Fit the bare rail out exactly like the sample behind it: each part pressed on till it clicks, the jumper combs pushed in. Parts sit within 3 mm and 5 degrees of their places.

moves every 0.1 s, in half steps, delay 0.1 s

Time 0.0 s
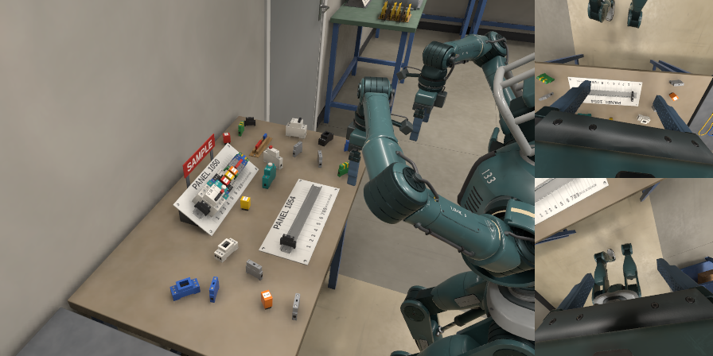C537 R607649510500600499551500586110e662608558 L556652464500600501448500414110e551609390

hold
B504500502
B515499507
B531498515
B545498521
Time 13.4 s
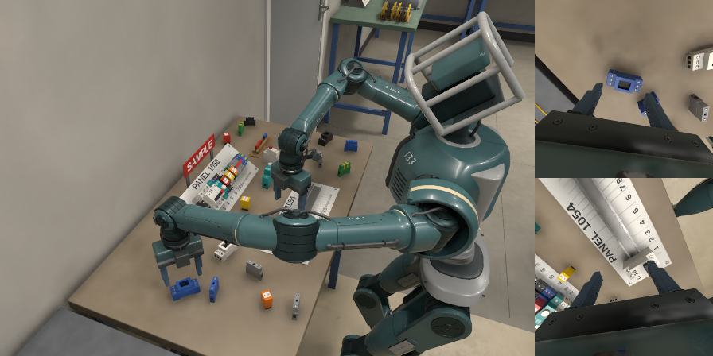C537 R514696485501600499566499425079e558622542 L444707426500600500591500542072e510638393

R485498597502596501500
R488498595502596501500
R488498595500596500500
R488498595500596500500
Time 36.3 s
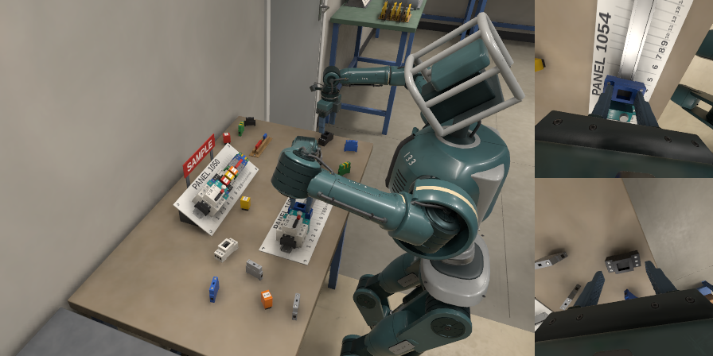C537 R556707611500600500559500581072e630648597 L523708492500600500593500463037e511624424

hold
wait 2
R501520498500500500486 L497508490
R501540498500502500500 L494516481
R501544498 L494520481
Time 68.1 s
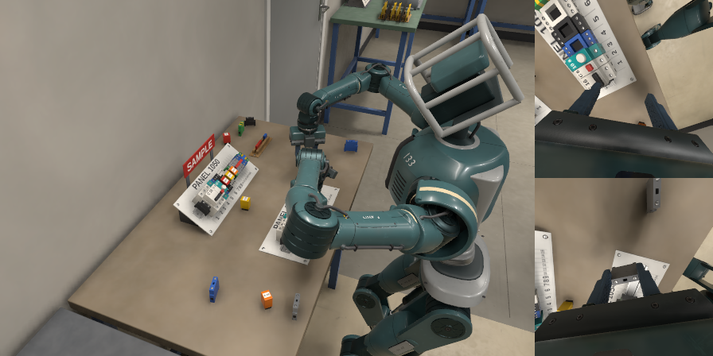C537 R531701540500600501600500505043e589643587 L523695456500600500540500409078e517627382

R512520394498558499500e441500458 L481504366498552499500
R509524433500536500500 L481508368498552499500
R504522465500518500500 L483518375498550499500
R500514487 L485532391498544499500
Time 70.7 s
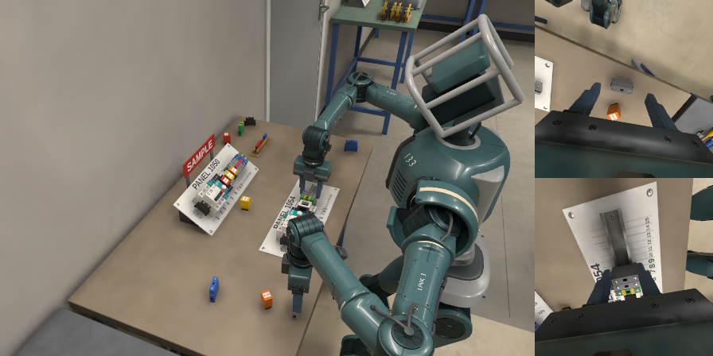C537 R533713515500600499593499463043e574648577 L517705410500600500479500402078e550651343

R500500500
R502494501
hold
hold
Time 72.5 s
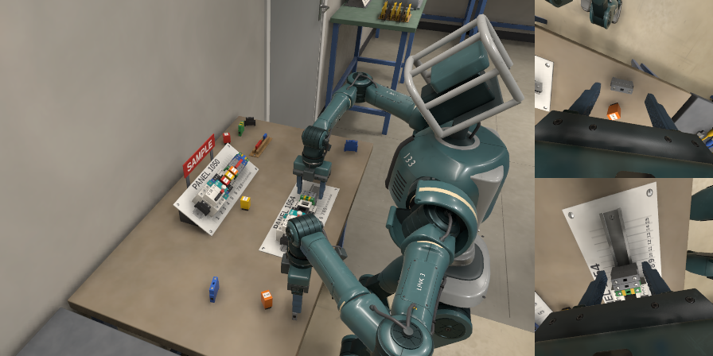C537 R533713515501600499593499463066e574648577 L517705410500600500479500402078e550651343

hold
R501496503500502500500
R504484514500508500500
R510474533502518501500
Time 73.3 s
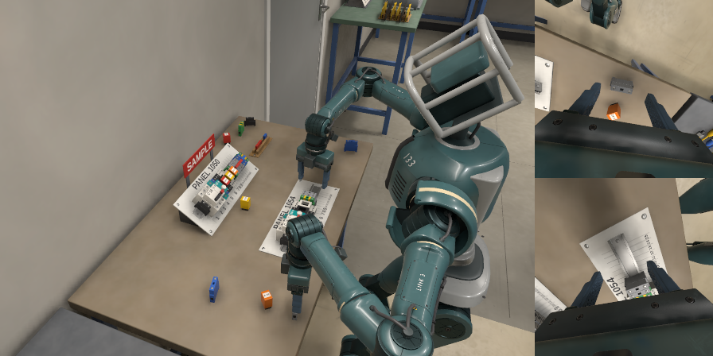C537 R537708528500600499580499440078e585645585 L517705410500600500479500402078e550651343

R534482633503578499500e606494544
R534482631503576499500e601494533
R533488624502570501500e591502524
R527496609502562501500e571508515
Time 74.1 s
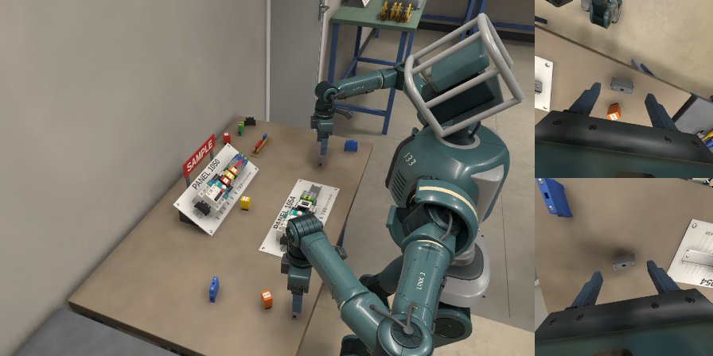C537 R547705572500600499503499400078e618646596 L517705410500600500479500402078e550651343

hold
hold
hold
R503516497500498500486
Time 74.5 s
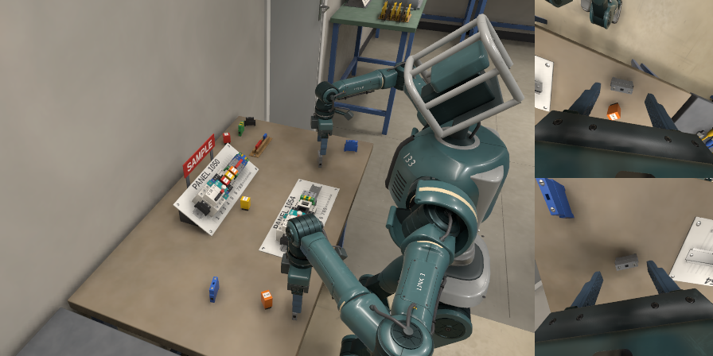C537 R548705572500600500502500400078e618646596 L517705410500600500479500402078e550651343

R506532494
R507540492500498500500
R504536495
R503528497
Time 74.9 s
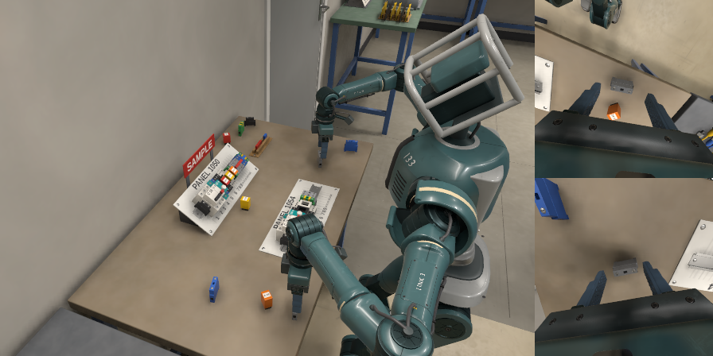C537 R548710571500600500503500400064e618648597 L517705410500600500479500402078e550651343

R501518498
R500510500
hold
hold
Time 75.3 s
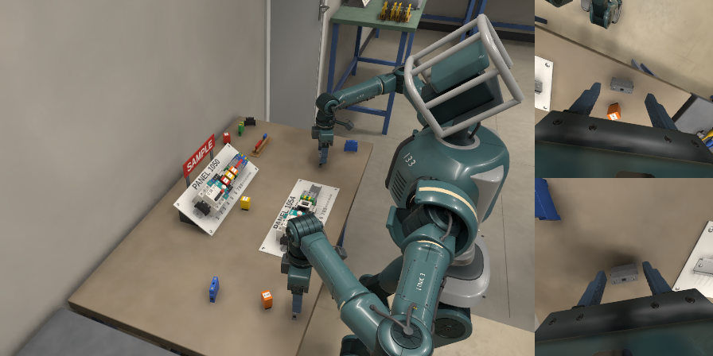C537 R549715571500600500503500400064e618649597 L517705410500600500479500402078e550651343

hold
R500498500500500500468
hold
hold
hold
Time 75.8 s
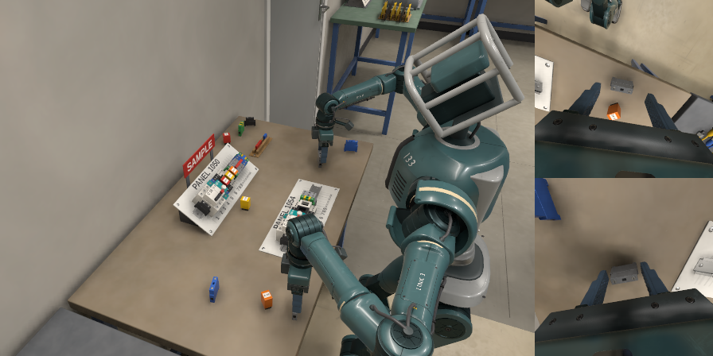C537 R549715571500600500503500400053e618649597 L517705410500600500479500402078e550651343

hold
hold
R501488498500498500500
R498466493500496500500
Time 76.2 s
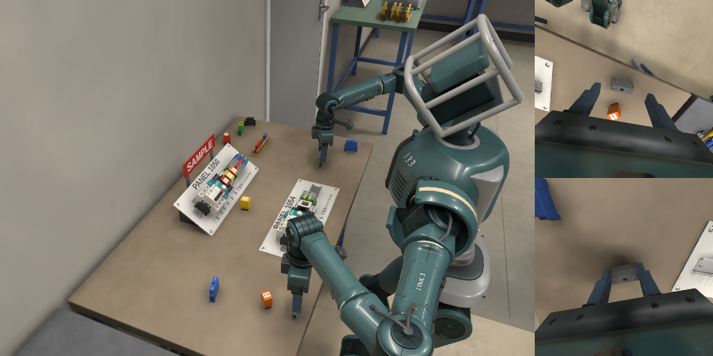C537 R549715571500600500503500400043e618649597 L517705410500600500479500402078e550651343

R491446471500482500500
R480438436500460500500
R473448403498438499500e433472485
R467468382499424497500e412472478
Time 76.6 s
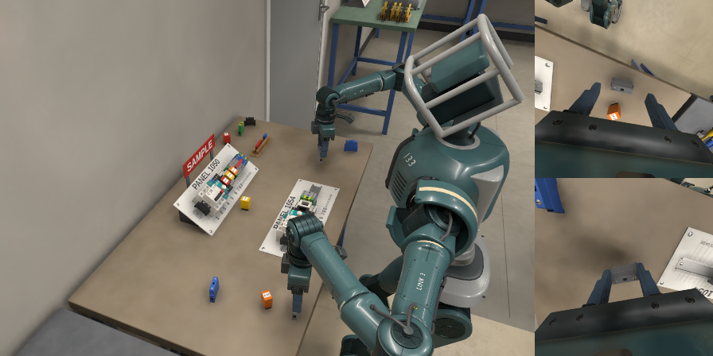C537 R547705565500600500517500402043e615646596 L517705410500600500479500402078e550651343

R464488373499418497500
R464498368498416499500
R468508374497418501500
R470514386497426501500
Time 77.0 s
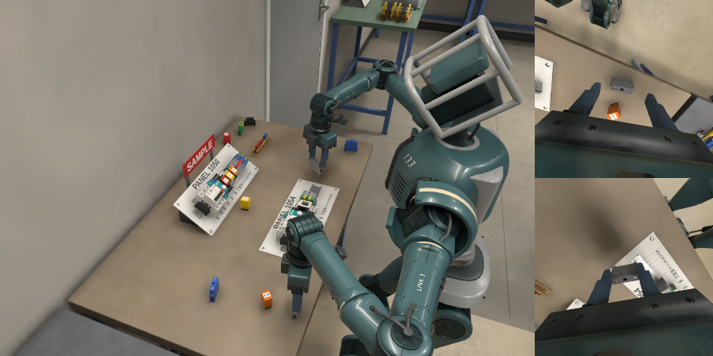C537 R540701539501600500569499427043e594642590 L517705410500600500479500402078e550652343

R476522413497444501500
R484526448500466500500
R493520478500486500500
R498510493
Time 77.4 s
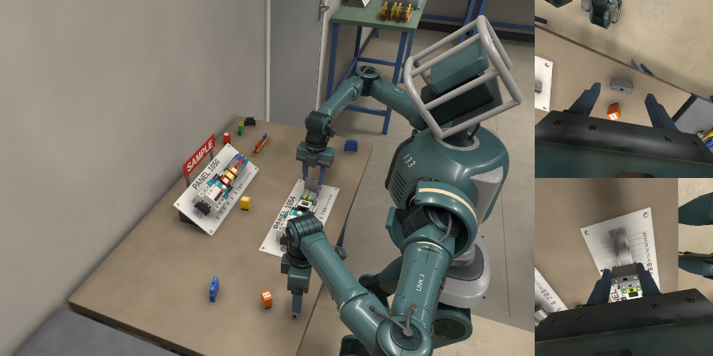C537 R535705521501600500592499462043e579644581 L517705410500600500479500402078e550652343

hold
hold
hold
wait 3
R498508495499500502500 L500514500500500500486e497488501
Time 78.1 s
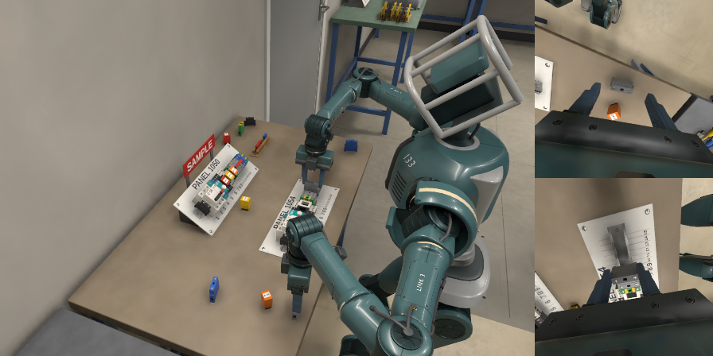C537 R535706520501600500593499463043e578645580 L517705410500600500479500402078e550652343

R495518490 L497530501
R498524489 L497538503500502500500
R498524493 L499538502
R499518497 L500528500
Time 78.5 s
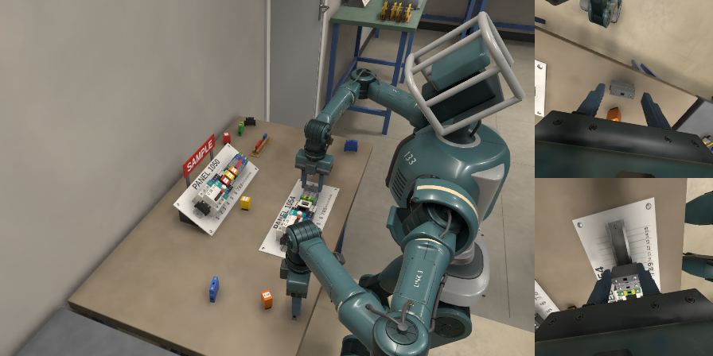C537 R535710518500600500593500463043e577646579 L516711411500600500478500402064e549650343

R501516498 L500520500
R500516500 L500510500
R500516500
R500520500
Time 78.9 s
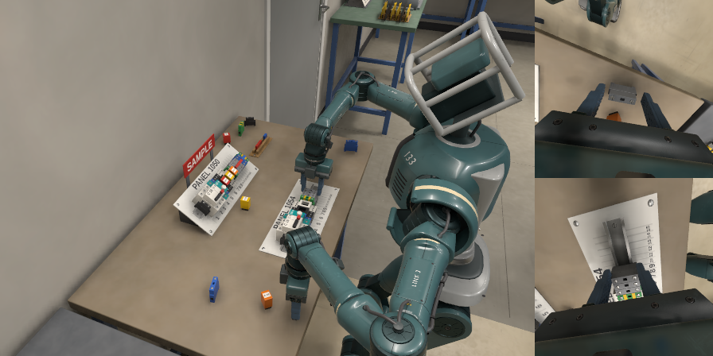C537 R534713518500600499593500463043e576647579 L516715411500600500478500402064e549650344

R500524500
R502524501
hold
R501516503
R501508503
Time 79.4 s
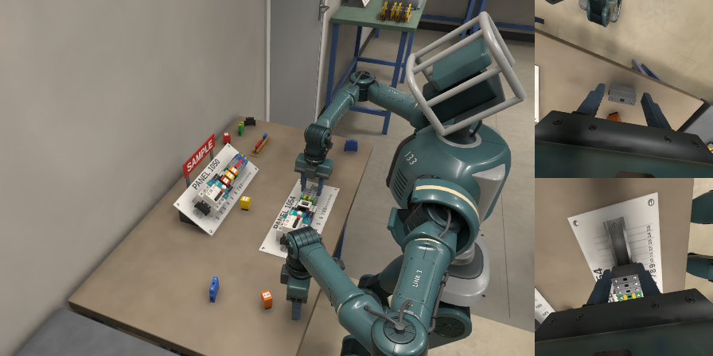C537 R534713518499600500593501463043e576648579 L516715411500600500478500402064e549650344

R502502501
R502498501
hold
hold
R502498501499500497535 L500500500500500500468
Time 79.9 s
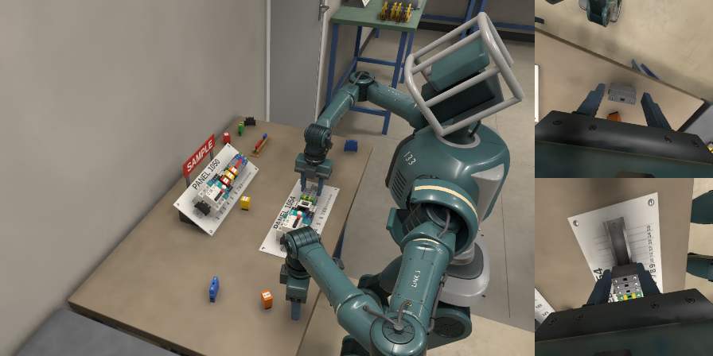C537 R534713518499600500593501463043e576648579 L516715411500600500478500402064e549650344

hold
hold
R497498501500500500500
hold
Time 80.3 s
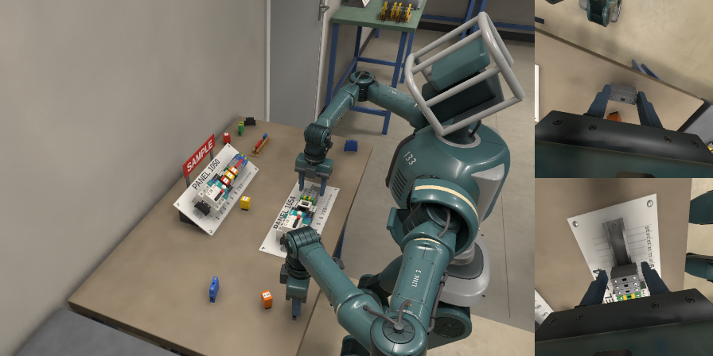C537 R535713518500600499593500463064e577648579 L516715411500600500478500402044e549650344

R500500500
hold
hold
R504496508 L500488500
R512486521500498500500 L501466503
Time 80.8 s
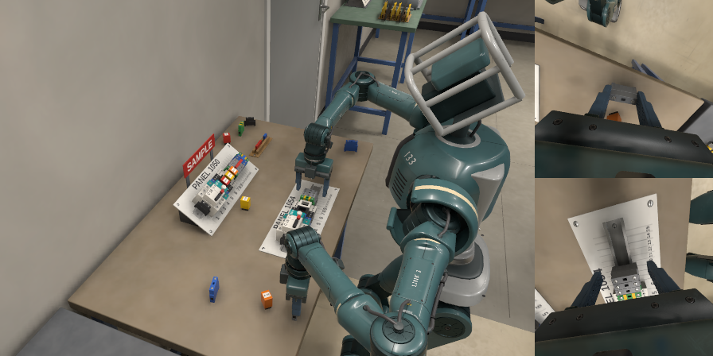C537 R535713518500600499593500463078e577647579 L516715411500600500478500402043e549650344

R526478547500494500500 L502436511500496500500
R546480580500490500500 L503406522500492500500
R559484603500488500500 L507396547500484500500
R565486616501488498500 L513406577498474499500
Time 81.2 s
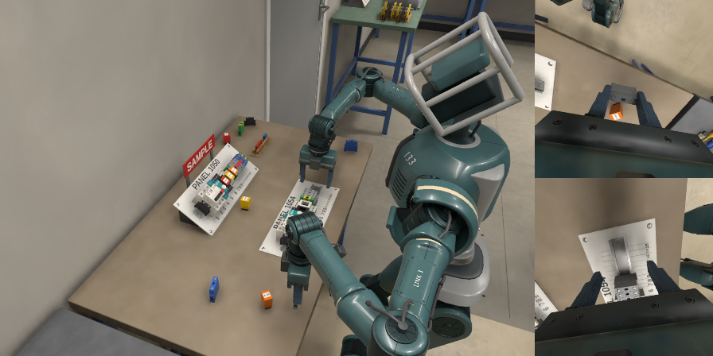C537 R540709527500600499594500467078e586646586 L516702413500600500481500402043e548649344

R568486619501486498500e633496545 L517430602498464499500e413422571
R570488620501486498500e639498534 L520458617500458500500
R570488620501486498500e637504521 L522480624502454501500
R570488620501486498500 L524494629502454501500
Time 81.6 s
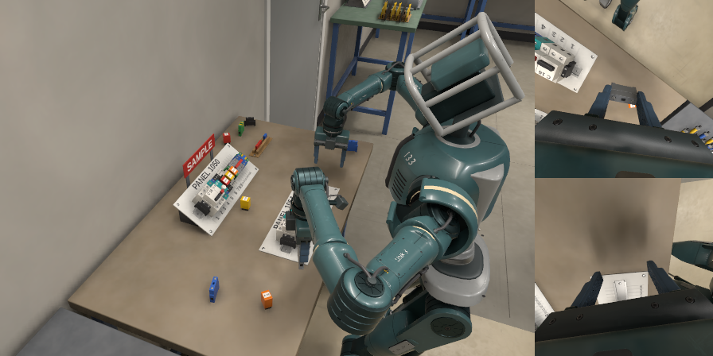C537 R554706552500600499597500476078e614646596 L520687432500600499505499400043e531634358

R570488620501486498500 L522500631502454501500
R568488619501486498500 L522502631502454501500
R568494615501486498500 L522502631502452501500e462460639
R562498607503486499500 L524502631502452501500e476464640
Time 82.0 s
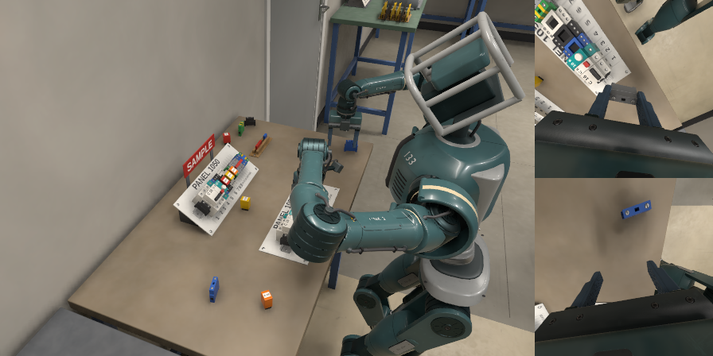C537 R568704577500600499599500486078e640648596 L525686459500600499537499407043e517623385

R549504585503490499500 L524502631502454501500e489472638
R531510556500494500500 L521502633503454499500e501482636
R516512527500496500500 L520504630503454499500
L520506630502452501500
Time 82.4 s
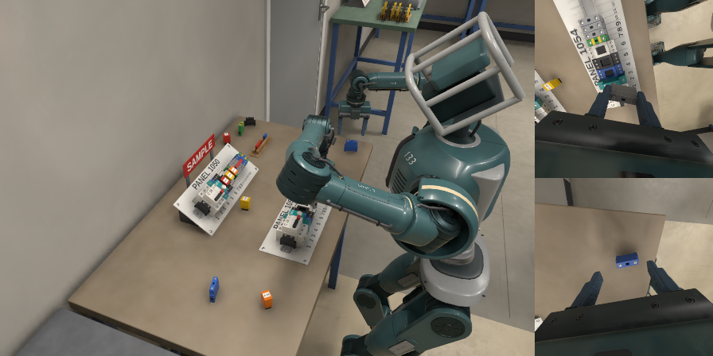C537 R578704595500600500600500493078e653650592 L530686486500600499566499425043e514616414

L521518628501454503500
L521538622502456501500
L515562601502464501500
L509582571504474501500
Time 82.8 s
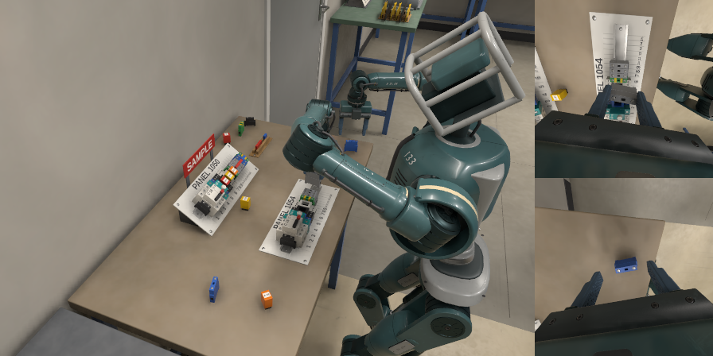C537 R579705596500600500600500494078e653651592 L534690512501600499587499450043e519618441

L504580542504486501500e511540548
R500500500 L500558517502494501500e506524525
L498534506e500516511
hold
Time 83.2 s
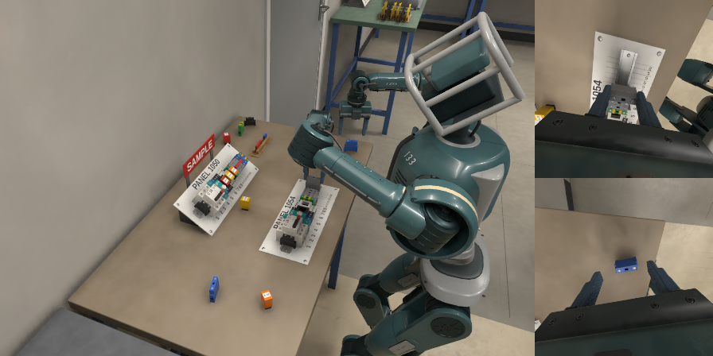C537 R579705596500600500600500494078e653651592 L536705523501600500592499462043e522626453

L498504499
hold
hold
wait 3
R501514498500502500486 L496508494
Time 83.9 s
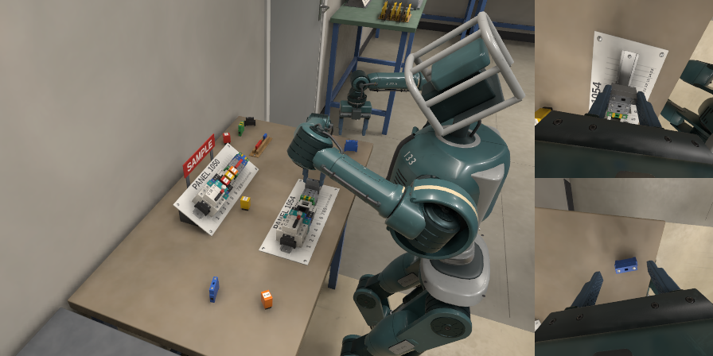C537 R579705596500600500600500494078e653651592 L536707523501600500592499462043e521627453

R503530497500504500500 L494518487500498500500
R503538497501504498500 L496522488
R503536497500504500500 L498522493
R501528498 L499520497
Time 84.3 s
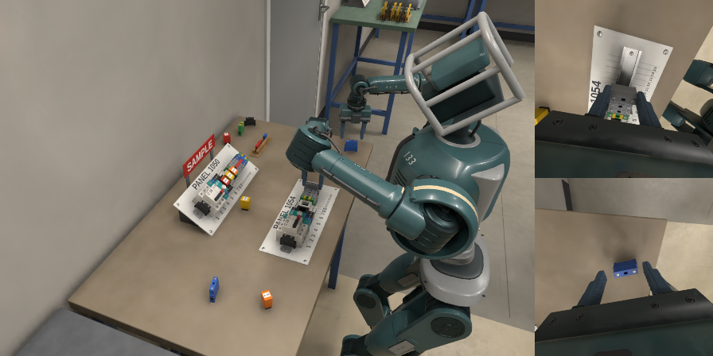C537 R579710595500600500600500492064e653651592 L535709521501600500593499463043e520628452

R503520499 L499518497
R500510500 L498516499
L500516500
L500518500
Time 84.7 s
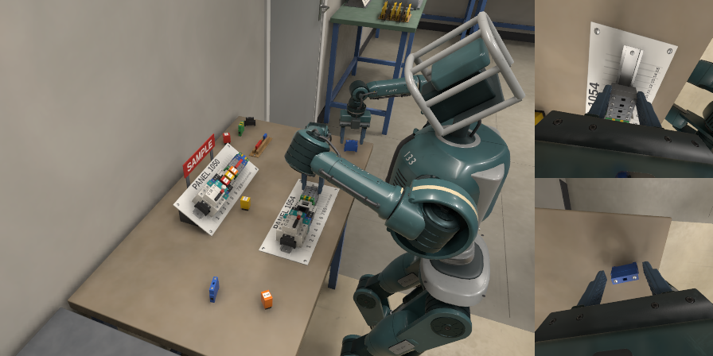C537 R579715595500600500600500491064e654651592 L535713521501600500593499463043e520630452

L500524500
L498524499
L498522499
L498516499
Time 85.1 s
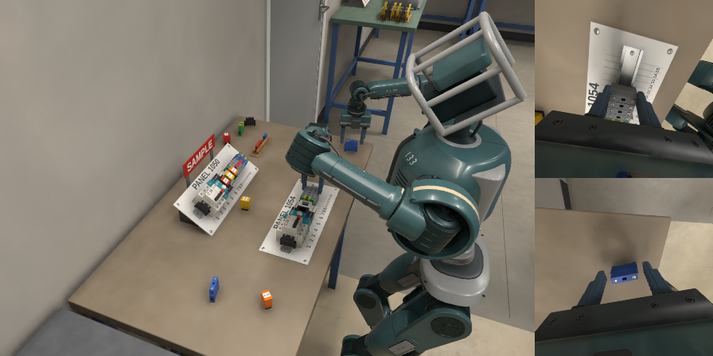C537 R579714595499600500600501491064e653651592 L535713521501600500593500463043e520630453

L498508499
L498502499
L498498499
L498496499
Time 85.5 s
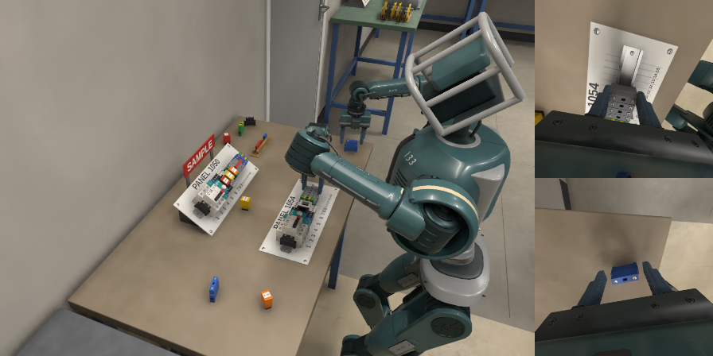C537 R579715595500600500600500491064e653651592 L535713521501600500593499463043e520630452

hold
hold
L500500500500500500500
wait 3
R500500500500500500468 L500500500500500500535
hold
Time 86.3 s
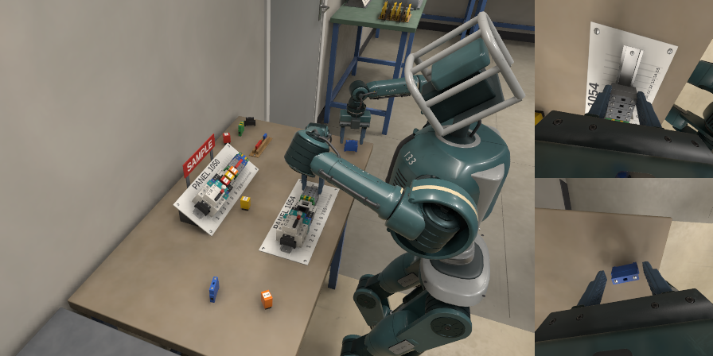C537 R579715595500600500600500491064e653651592 L535713521501600501593500463043e520630452

hold
hold
hold
hold
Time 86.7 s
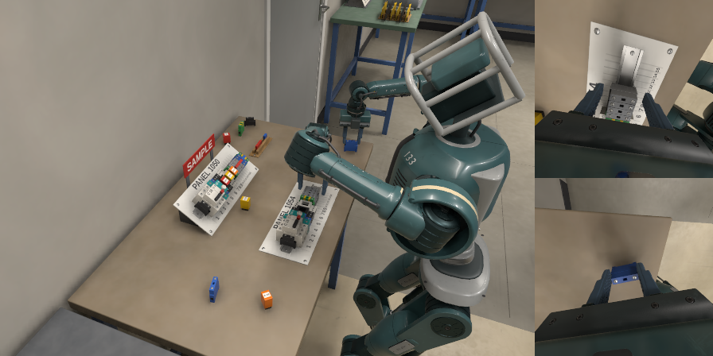C537 R579714595500600500600500491043e653651592 L535713521501600501593500463074e520630452

R499492497 L500490500
R496472494 L497468497
R486450478500502500500 L487444483500506500500
R466440446500506500500 L470428460500516500500
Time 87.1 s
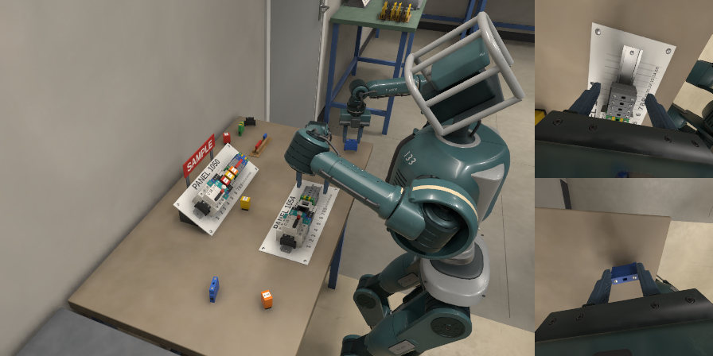C537 R579712595500600500600500491043e653651592 L535710520501600501593499463078e520629451

R449446416500510500500 L450428431498528499500
R436464399500512500500 L435448409498536499500
R430482391500514500500 L426472398500540500500
R428494386500514500500e387482513 L421490394500542500500
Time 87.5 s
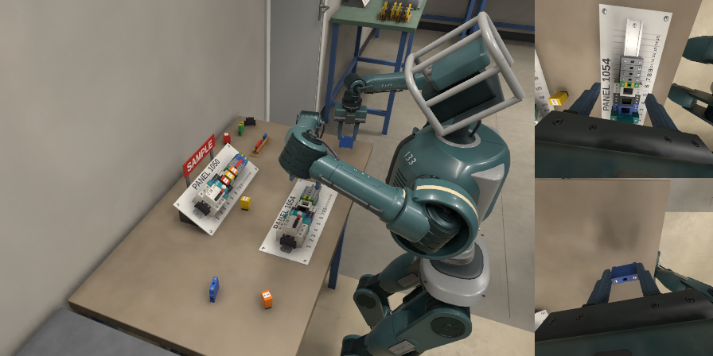C537 R570702579500600500599500485043e643649595 L526697507501600500585500447078e515622435

R429498384498514499500 L420498391498544499500e483506386
R430498386497514501500 L420502389498544499500
R430502386499514502500 L422500390498544499500
R431504384499514502500 L422502390498544499500
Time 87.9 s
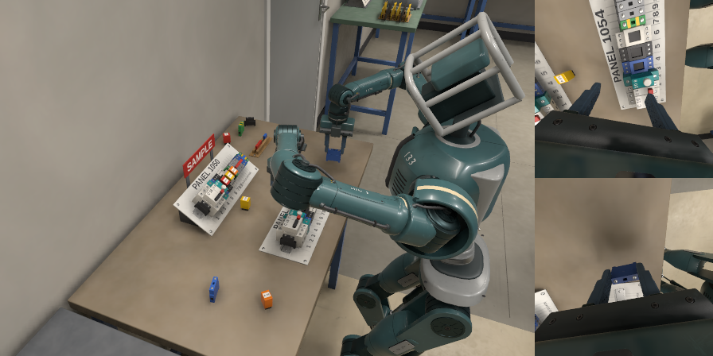C537 R555701556501600500597499475043e618645596 L509695485501600501564500423078e511624411

R433508389499512502500 L422502392500542500500
R438514398497512501500e389494454 L422502392500542500500e516520412
R451520417497510501500 L422500392497544501500e521514423
R469524449499506502500 L422498392499544502500e522516431
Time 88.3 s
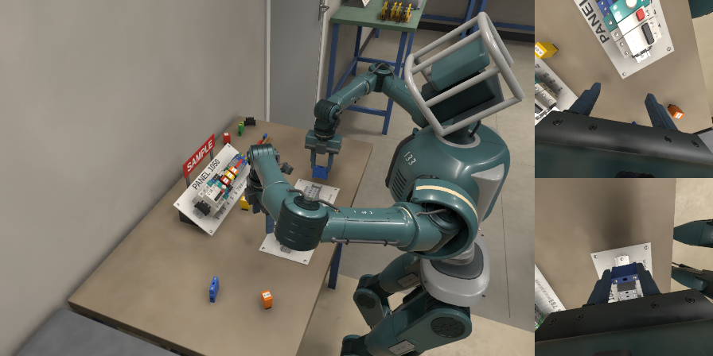C537 R542702533501600500594499466043e591644588 L492696462501600501538500407078e513629390

R485522478 L421502394500544500500e521520440
L421506394500544500500
L426516398498542499500
R500500500 L435530407497536501500
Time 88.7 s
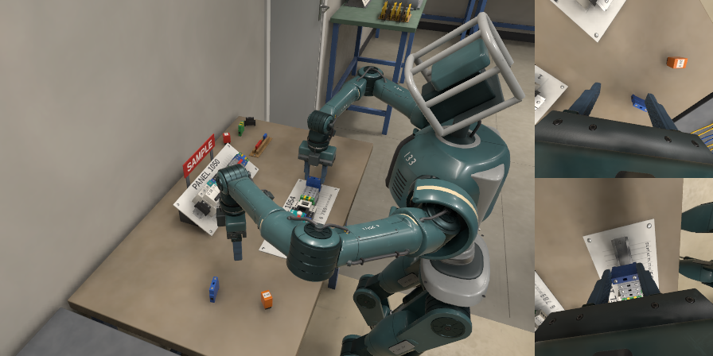C537 R538706526500600499593500464043e584645584 L476696439500600501507501400078e517633377

L449540429499528502500
L470540460499518502500
L488530485
L496516499
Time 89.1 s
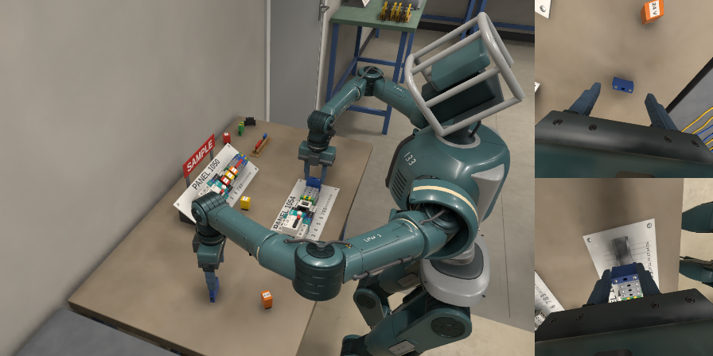C537 R537706525500600499593500464043e584645584 L465703424500600500486500401078e519638372

L500504500500500500500
hold
hold
hold
R498508493500502500500 L497516501500502500486
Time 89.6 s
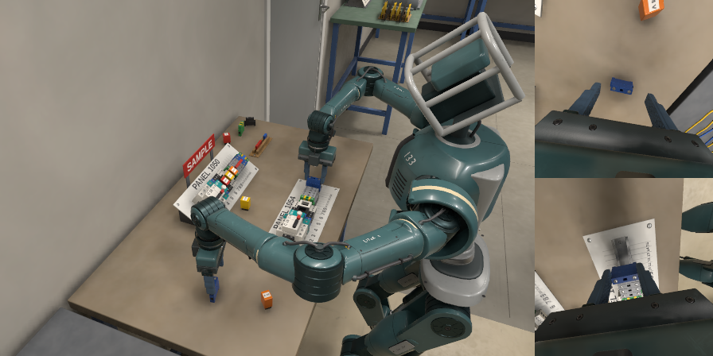C537 R538706526500600499593500464043e584645584 L465705424500600500485500401078e519639372

R498516489 L495532502
R498522489 L495540502
R498520493 L497538501
R499518497 L500530500e496504505
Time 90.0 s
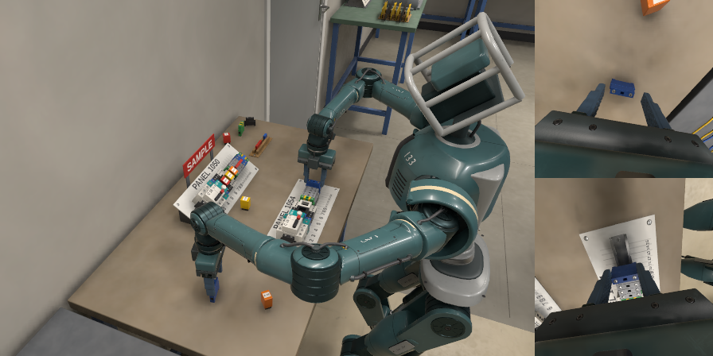C537 R537709524500600499593500463043e582647583 L464710424500600500484500401064e518641374

R498516499 L500520500
R500516500
R500516500 L500504500
R500518500
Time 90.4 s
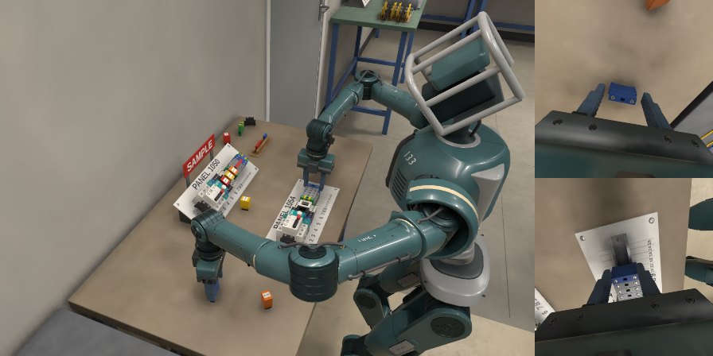C537 R537713523500600499593500463043e582648583 L464715424500600500484500401064e517642374

R500524500
R500524500
R500522500
R500516500
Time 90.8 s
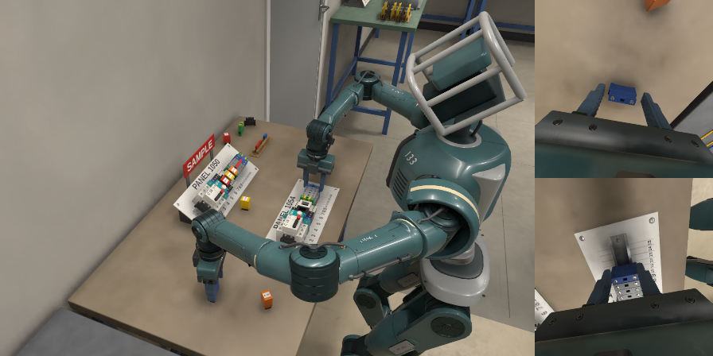C537 R537713523500600499593500463043e581649583 L464715424500600500484500401064e517642374

R500508500
R500502500
R500498500
R500496500
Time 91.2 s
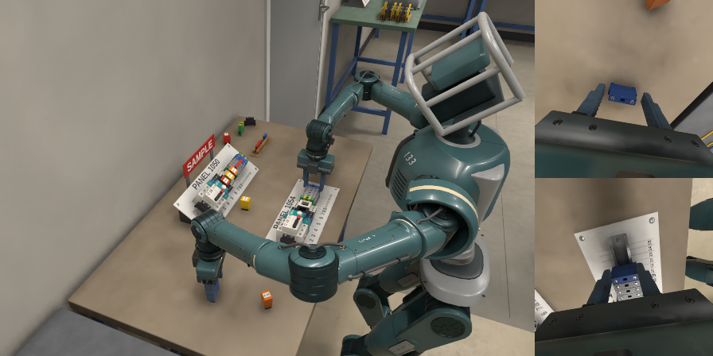C537 R537713523500600499593500463043e581649583 L464715424500600500484500401064e517642374

hold
hold
R500500500
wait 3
R500500500500500500512 L500500500500502500468
hold
L500500500500500500500
